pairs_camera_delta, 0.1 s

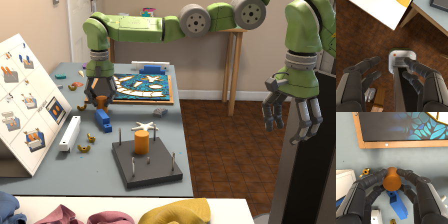R -231 -39 1202, -3 91 40, 100 2 4, 19, tips 19 -17 147, 18 18 147, -18 18 148, -18 -18 147. L 267 42 778, -3 91 40, -53 -36 77, 51, tips 18 34 147, 18 -34 147, -18 -34 147, -18 34 147. Base. Camera 500, 3 -91 -40

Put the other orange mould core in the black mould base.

R: position x=+0 y=+0 z=+0 grip=-18 thumb thumb_x=+0 thumb_y=+16 thumb_z=-8 index index_x=+0 index_y=-24 index_z=-12 middle middle_x=+0 middle_y=-25 middle_z=-13 ring ring_x=+0 ring_y=+24 ring_z=-12 | L: position x=+0 y=+0 z=+0 grip=+1 thumb thumb_x=+0 thumb_y=+0 thumb_z=+0 index index_x=+0 index_y=+0 index_z=+0 middle middle_x=+0 middle_y=+0 middle_z=+0 ring ring_x=+0 ring_y=+0 ring_z=+0 | base forward=+0 left=+0 turn_left=+0.0
